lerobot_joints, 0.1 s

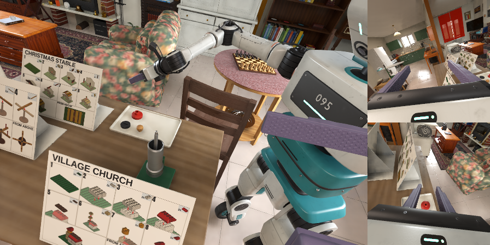R joints 92 64 -103 99 -144 77 93, 596 -503 250, 55 -57 -62, -71 -70 1, 48. L joints 49 61 1 130 -108 64 13, 494 238 609, 88 -47 -7, -47 -86 -19, 128. Torso joints 403. Base. Camera 610 307 727, -24 -70 -67, -97 21 13
{"right_j1.pos": 92.1, "right_j2.pos": 63.9, "right_j3.pos": -103.2, "right_j4.pos": 99.3, "right_j5.pos": -144.2, "right_j6.pos": 76.5, "right_j7.pos": 93.1, "right_grip.pos": 38, "left_j1.pos": 49.3, "left_j2.pos": 61.2, "left_j3.pos": 1.0, "left_j4.pos": 130.1, "left_j5.pos": -107.8, "left_j6.pos": 64.5, "left_j7.pos": 13.5, "left_grip.pos": 100, "t1.pos": 403.3, "forward.pos": 0.0, "left.pos": 0.0, "turn_left.pos": 0.0}

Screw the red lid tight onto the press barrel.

{"right_j1.pos": 87.9, "right_j2.pos": 58.8, "right_j3.pos": -107.3, "right_j4.pos": 94.7, "right_j5.pos": -147.5, "right_j6.pos": 76.8, "right_j7.pos": 103.1, "right_grip.pos": 38, "left_j1.pos": 50.8, "left_j2.pos": 61.2, "left_j3.pos": 0.1, "left_j4.pos": 129.6, "left_j5.pos": -107.6, "left_j6.pos": 64.9, "left_j7.pos": 13.6, "left_grip.pos": 100, "t1.pos": 398.8, "forward.pos": 0.0, "left.pos": 0.0, "turn_left.pos": 0.0}
